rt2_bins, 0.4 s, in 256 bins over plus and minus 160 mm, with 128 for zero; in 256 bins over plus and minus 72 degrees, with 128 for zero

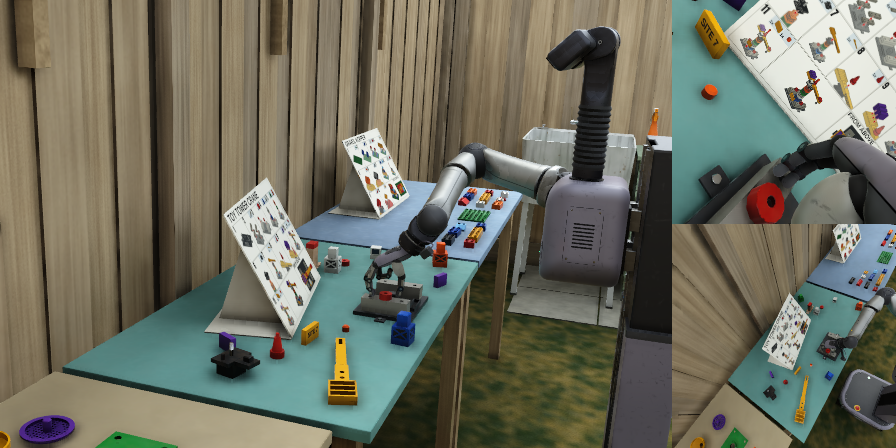R 464 14 59, 0 0 -100, 99 12 0, 46, tips 12 10 105, 20 69 105, 5 69 106, -8 33 53. Base. Camera 70 1680 651, 29 -93 -25, -95 -31 4

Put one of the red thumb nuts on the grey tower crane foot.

0 141 148 128 128 128 146 107 129 128 128 128 128 128 128 128 128 128 128 128 128 128 128
